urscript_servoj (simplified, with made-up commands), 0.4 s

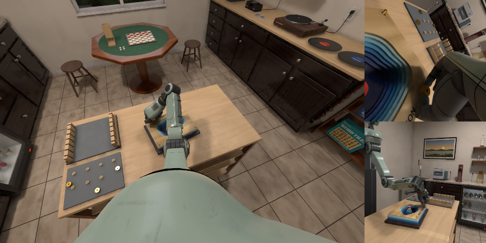R joints 4 37 66 45 -107 -118, 679 100 64, 27 21 -94, -50 87 5, 10, tips 22 35 129, 24 75 131, 8 52 89, -13 48 79. Torso joints 625. Base. Camera 103 -11 796, 59 -9 -80, -15 -99 0
servoj([0.0724, 0.6513, 1.1533, 0.7891, -1.8756, -2.0509])
rq_move(232)
set_thumb([0.022, 0.035, 0.129])
set_index([0.024, 0.075, 0.131])
set_middle([0.008, 0.052, 0.089])
set_ring([-0.013, 0.048, 0.079])
set_torso([0.625])
set_base([0.000, 0.000, 0.0000])

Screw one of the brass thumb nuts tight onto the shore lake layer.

servoj([0.0790, 0.5652, 1.3046, 0.7886, -1.7842, -1.8952])
rq_move(255)
set_thumb([0.023, 0.043, 0.126])
set_index([0.025, 0.067, 0.128])
set_middle([0.008, 0.053, 0.083])
set_ring([-0.013, 0.048, 0.074])
set_base([0.000, 0.000, -0.0002])
